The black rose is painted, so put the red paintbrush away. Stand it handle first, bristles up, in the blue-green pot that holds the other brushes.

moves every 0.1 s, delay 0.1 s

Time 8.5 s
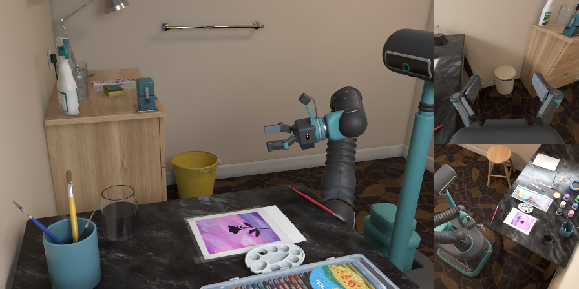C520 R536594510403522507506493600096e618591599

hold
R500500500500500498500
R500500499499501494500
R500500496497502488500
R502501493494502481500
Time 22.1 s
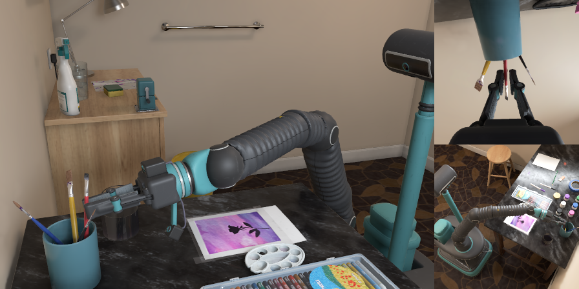C520 R453581392411513457542490410018e566582491

hold
hold
R503498502
R507494504
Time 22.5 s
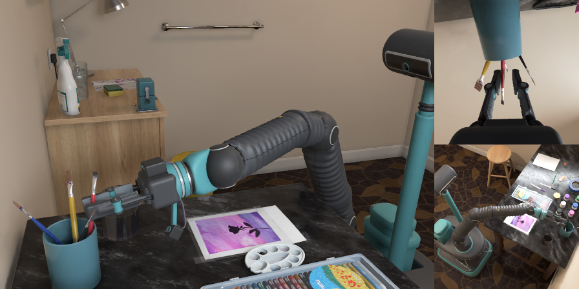C520 R453581393411513457542490410022e566581492

R516487508
R525480512
R533474515500500500526
R536471517
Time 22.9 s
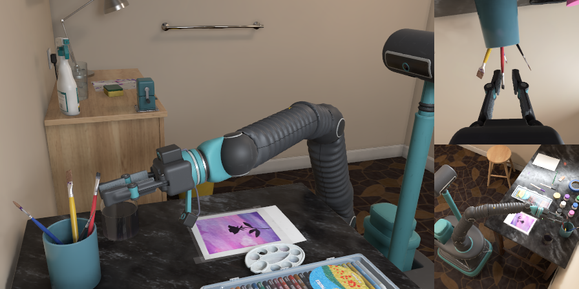C520 R461575396411512457542490410022e571578496

R534472517500500500540
R530475515500500500540
R522482511501500500540
R515487507500500500540
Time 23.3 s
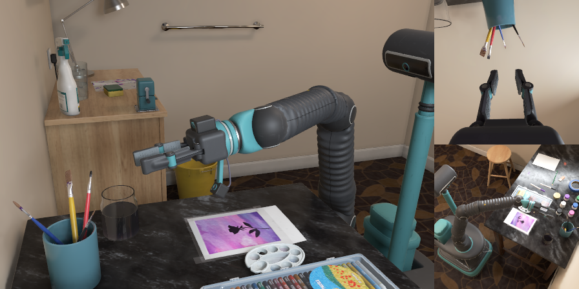C520 R474564403411512457542490410043e580572505

R508494504500500499527
R503497502
hold
hold
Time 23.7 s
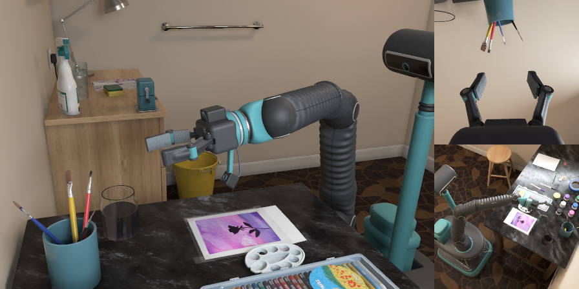C520 R477561404411513457542490410080e583571508

hold
hold
hold
hold
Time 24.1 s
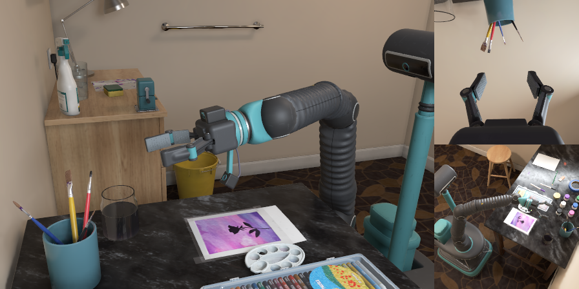C520 R477561404411513457542490410080e583571508

hold
hold
hold
hold
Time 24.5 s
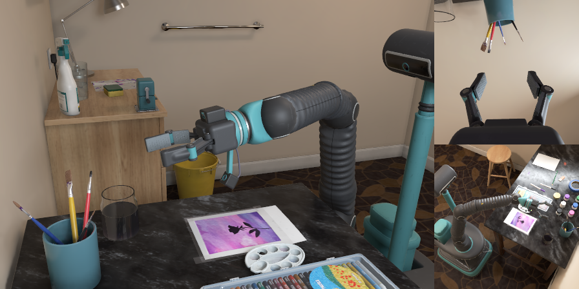C520 R477561404411513457542490410080e583571508

done
